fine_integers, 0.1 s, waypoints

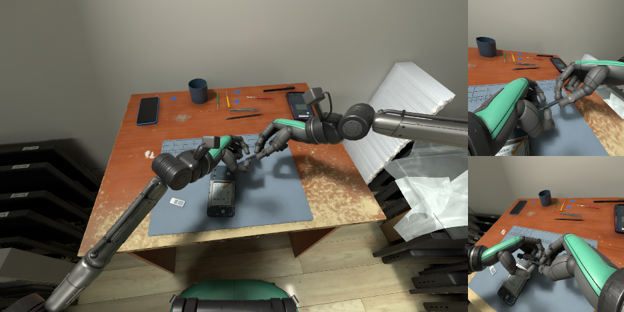R 460 -64 864, -29 67 -69, 96 21 -20, 0, tips 14 35 125, 20 49 122, 5 50 120, -9 33 67, -19 34 62. L 458 -42 832, 0 -80 -61, -100 0 -1, 10, tips 18 -29 106, 17 -65 108, 6 -43 74, -10 -40 66, -21 -40 59. Base. Head 0 44. Camera 148 0 1257, 60 0 -80, 0 -100 0
45995,-6398,86353,-15606,-17828,-4320,0,1412,3451,12528,2029,4897,12167,533,4992,12028,-883,3269,6746,-1924,3401,6200,45806,-4193,83218,16708,-16721,8345,1029,1774,-2899,10650,1743,-6508,10794,639,-4349,7419,-983,-4002,6579,-2135,-3990,5884,0,0,0,25,7664

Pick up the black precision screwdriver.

46086,-6490,86371,-15621,-17796,-4372,0,1292,4121,12358,2010,4673,12063,529,4640,11820,-901,3256,6685,-1834,3420,6263,45807,-3795,83610,16737,-16730,8338,1030,1766,-2834,10699,1808,-6455,10786,637,-4369,7285,-987,-4011,6592,-2110,-4000,5892,73,-14,-3,38,7662
